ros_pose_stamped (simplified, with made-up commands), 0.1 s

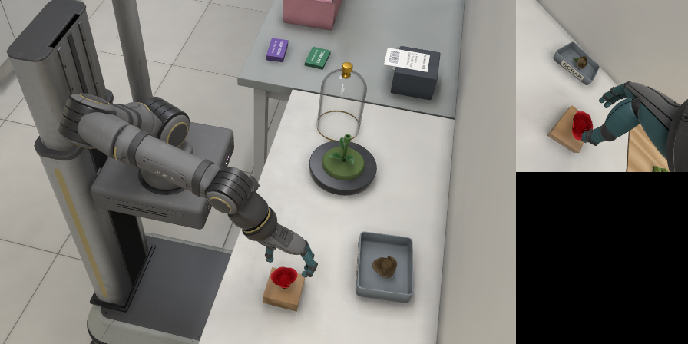R 415 -276 958, 1 1 -100, 100 -9 1, 59, tips 12 3 105, 18 75 106, 3 75 105. Base. Camera 499 -865 1890, -16 64 -75, 97 25 1
pose: {position: {x: 0.4149, y: -0.2759, z: 0.9577}, orientation: {x: 0.739, y: 0.674, z: 0.004, w: 0.000}}
gripper: {position: 0.0589}
thumb: {thumb_x: 0.0124, thumb_y: 0.0034, thumb_z: 0.1049}
index: {index_x: 0.0177, index_y: 0.0751, index_z: 0.1055}
middle: {middle_x: 0.0030, middle_y: 0.0748, middle_z: 0.1052}
base: {forward: 0.0000, left: 0.0000, turn_left: 0.000}

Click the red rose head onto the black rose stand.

pose: {position: {x: 0.4133, y: -0.2764, z: 0.9576}, orientation: {x: 0.738, y: 0.675, z: 0.001, w: 0.001}}
gripper: {position: 0.0593}
thumb: {thumb_x: 0.0124, thumb_y: 0.0032, thumb_z: 0.1049}
index: {index_x: 0.0177, index_y: 0.0753, index_z: 0.1055}
middle: {middle_x: 0.0030, middle_y: 0.0750, middle_z: 0.1052}
base: {forward: 0.0002, left: 0.0001, turn_left: 0.000}
